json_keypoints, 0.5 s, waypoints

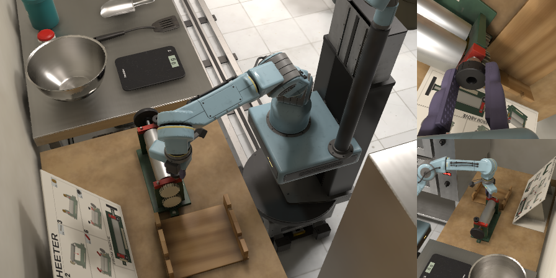R 545 317 157, 1 0 -100, -74 67 -1, 29. Camera 659 1010 1197, -17 -59 -79, -95 30 -2
{"arm": {"points": [543.5, 317.1, 276.9, 563.1, 301.2, 157.1, 527.0, 333.8, 156.7]}}

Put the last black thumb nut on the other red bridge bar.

{"arm": {"points": [560.3, 321.7, 275.8, 554.1, 301.9, 155.9, 567.5, 339.5, 155.7]}}
